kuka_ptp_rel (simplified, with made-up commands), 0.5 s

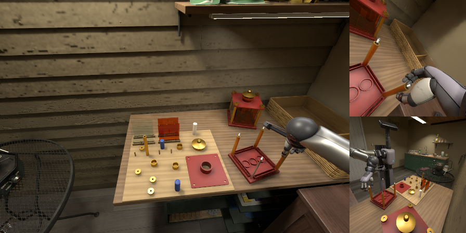R joints 128 73 49 96 62 78 -92, 510 -433 128, 4 2 -100, 47 -88 1, 25, tips 12 20 105, 20 58 106, 5 58 105, -8 34 55. Torso joints 738. Base. Camera 137 -5 594, 79 -2 -61, -2 -100 0

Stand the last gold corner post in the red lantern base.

PTP_REL {A1 0.48, A2 0.03, A3 5.45, A4 -1.00, A5 1.19, A6 4.77, A7 -3.64}
GRIP(25.6)
